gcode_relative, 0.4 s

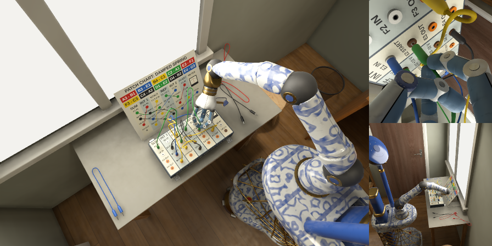R 502 247 96, -43 56 -71, -43 56 71, 12, tips 0 28 102, 6 1 142, -7 1 143. Base. Camera 263 509 995, 30 -22 -93, -58 -82 1

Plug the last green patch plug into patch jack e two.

G91 G1 X0.0 Y-0.9 Z-8.5 A0.0 B0.0 C0.0 S23.1
M100 (index) -0.8 1.0 0.6
M100 (middle) 1.2 0.1 -0.2
